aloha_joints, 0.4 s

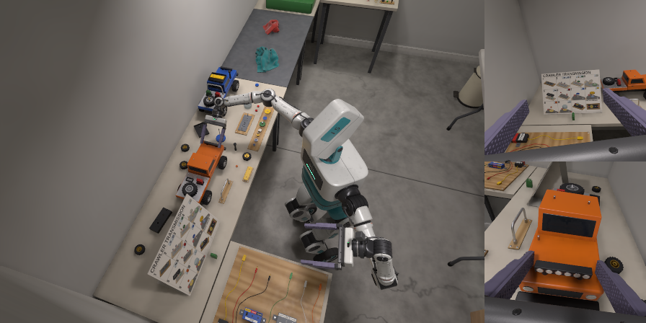R joints 95 72 -110 52 -22 70 -90, 563 -487 956, 50 65 -57, 79 -61 0, 106. L joints 14 76 59 117 -68 87 6, 364 366 1307, 82 -48 -30, -50 -86 1, 128. Torso joints 330. Base. Camera 634 659 2441, -12 -54 -84, -95 32 -7
[0.238, 1.323, 1.031, 2.038, -1.192, 1.525, 0.103, 1.00, 1.657, 1.249, -1.920, 0.901, -0.390, 1.228, -1.568, 0.83, 0.330, 0.000, 0.000, 0.000]

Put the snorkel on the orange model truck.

[0.238, 1.322, 1.032, 2.038, -1.191, 1.526, 0.103, 1.00, 1.694, 1.259, -1.915, 0.913, -0.423, 1.244, -1.533, 0.83, 0.330, 0.000, 0.000, 0.000]
